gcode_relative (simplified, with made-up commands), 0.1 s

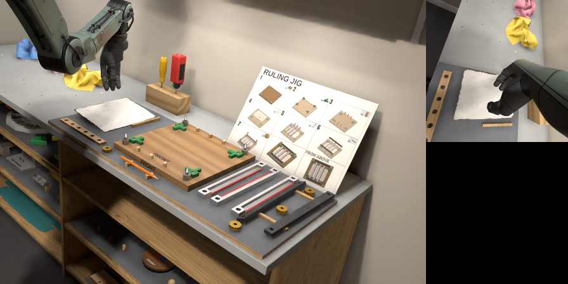R 585 261 894, -18 -38 -91, 38 82 -42, 46, tips 20 24 149, 27 89 150, 5 89 150, -16 88 145. Base. Camera -349 -937 1406, 72 55 -42, 65 -75 12

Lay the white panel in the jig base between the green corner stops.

G91 G1 X3.3 Y12.8 Z-7.3 A-1.7 B0.5 C4.1 S33.6
M100 (index) 0.0 -1.1 0.0
